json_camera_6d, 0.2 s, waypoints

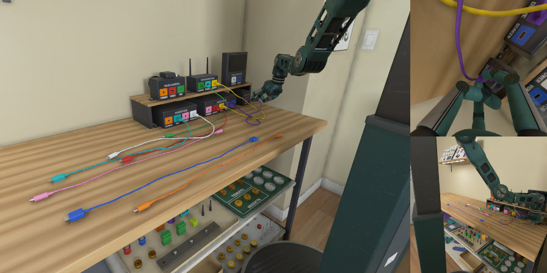R 278 -194 1212, -50 40 77, -47 -87 15, 24, tips 0 30 107, 14 8 151, -14 8 151. Base. Camera 370, 1 -91 -42
{"arm": {"position": [0.278, -0.194, 1.212], "rotation": [-0.726, 0.285, -0.626, -0.471, -0.870, 0.149], "gripper": 0.024, "thumb": [0.000, 0.030, 0.107], "index": [0.014, 0.008, 0.151], "middle": [-0.014, 0.008, 0.151]}, "base": [0.000, 0.000, 0.000]}

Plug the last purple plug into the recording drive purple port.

{"arm": {"position": [0.269, -0.194, 1.219], "rotation": [-0.733, 0.281, -0.619, -0.469, -0.869, 0.160], "gripper": 0.010, "thumb": [0.000, 0.030, 0.106], "index": [-0.004, -0.002, 0.140], "middle": [0.005, -0.003, 0.139]}, "base": [0.000, 0.000, 0.000]}
